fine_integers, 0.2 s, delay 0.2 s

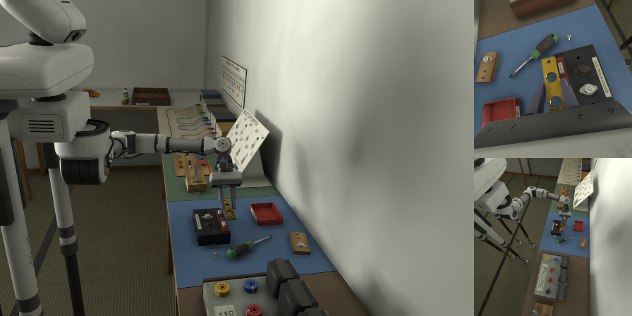R 656 183 89, 6 -65 -76, -100 -8 -1, 29. Base. Camera 491 -907 709, 16 92 -37, 99 -14 7
65624,18252,8938,18907,-17563,7080,2946,0,0,0

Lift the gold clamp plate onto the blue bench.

69338,19253,3380,18984,-17495,7108,14,-9,-2,0
